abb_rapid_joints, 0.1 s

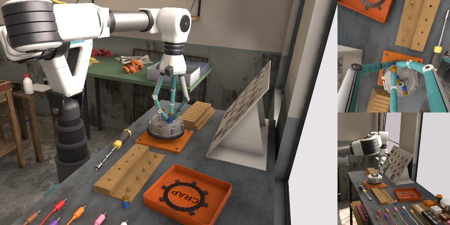R joints 112 36 -95 115 105 -89 -89, 535 -80 130, 0 0 -100, -97 22 0, 13, tips 0 -13 199, 11 6 199, -11 6 199. Torso joints 297. Base. Camera 848 -803 482, -37 84 -40, 91 42 4
MoveAbsJ [112.1,36.0,-95.4,114.6,104.6,-88.9,-89.3], vmax, fine, tool0;
g_MoveTo 12.5;
Set_thumb [0.0,-13.0,198.6];
Set_index [10.7,6.3,199.1];
Set_middle [-11.0,6.2,199.4];
Set_torso [297.0];
Set_base [0.0,0.0,0.0];

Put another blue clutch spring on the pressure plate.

MoveAbsJ [110.9,31.8,-90.8,113.9,105.6,-91.6,-121.9], vmax, fine, tool0;
g_MoveTo 0.0;
Set_thumb [0.0,-8.6,197.4];
Set_index [4.8,2.4,196.8];
Set_middle [-5.0,3.3,197.6];
Set_base [-0.1,-0.2,0.0];
